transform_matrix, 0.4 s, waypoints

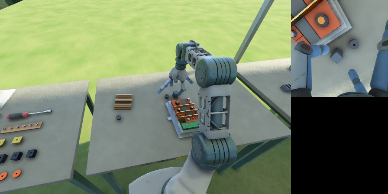R 603 -169 81, 0 0 -100, 98 20 0, 72, tips 0 -46 158, 124 0 138, 0 46 158, -124 0 138. Base. Camera 20 147 651, 69 -14 -71, -20 -98 0
matrix: -0.199 0.980 -0.005 0.603 0.980 0.199 0.004 -0.169 0.005 -0.004 -1.000 0.081; gripper: 0.072; thumb: 0.000 -0.046 0.158; index: 0.124 0.000 0.138; middle: 0.000 0.046 0.158; ring: -0.124 0.000 0.138
base: 0.000 0.000 0.000

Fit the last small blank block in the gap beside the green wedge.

matrix: -0.198 0.980 0.003 0.604 0.980 0.198 0.003 -0.170 0.002 0.003 -1.000 0.073; gripper: 0.058; thumb: 0.000 -0.033 0.158; index: 0.123 0.000 0.139; middle: 0.000 0.034 0.158
